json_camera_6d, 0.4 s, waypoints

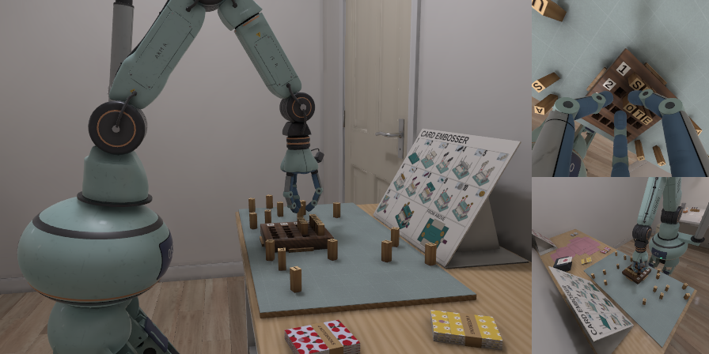R 90 74 1095, 5 98 18, 31 16 -94, 24, tips 0 -20 146, 17 10 147, -18 10 147. Base. Camera 364, -3 -98 -18
{"arm": {"position": [0.090, 0.074, 1.095], "rotation": [0.949, -0.103, 0.297, 0.311, 0.155, -0.938], "gripper": 0.024, "thumb": [0.000, -0.020, 0.146], "index": [0.017, 0.010, 0.147], "middle": [-0.018, 0.010, 0.147]}, "base": [0.000, 0.000, 0.000]}

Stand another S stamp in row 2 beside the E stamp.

{"arm": {"position": [0.100, 0.056, 1.189], "rotation": [0.392, -0.183, 0.901, 0.919, 0.038, -0.392], "gripper": 0.025, "thumb": [0.000, -0.019, 0.146], "index": [0.018, 0.010, 0.147], "middle": [-0.018, 0.010, 0.147]}, "base": [0.000, 0.000, 0.000]}
